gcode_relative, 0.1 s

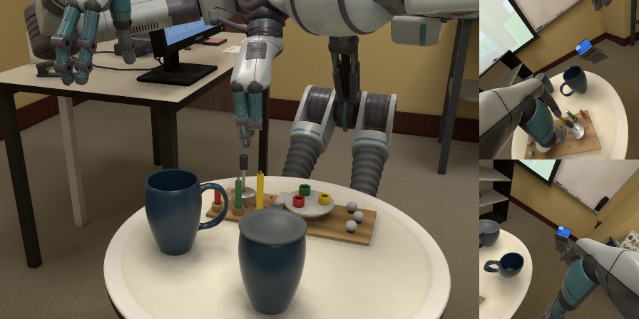R 646 -253 279, 0 0 -100, 100 0 0, 119, tips 21 -13 152, 30 130 154, 6 130 155. L 521 -50 146, -1 0 -100, -96 -28 0, 11, tips 22 -35 153, 23 -80 154, 8 -54 92. Camera 1346 268 474, -85 -35 -40, -38 93 1

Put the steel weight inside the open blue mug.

T2 G91 G1 X0.0 Y0.0 Z0.0 A0.0 B0.0 C0.0 S16.0
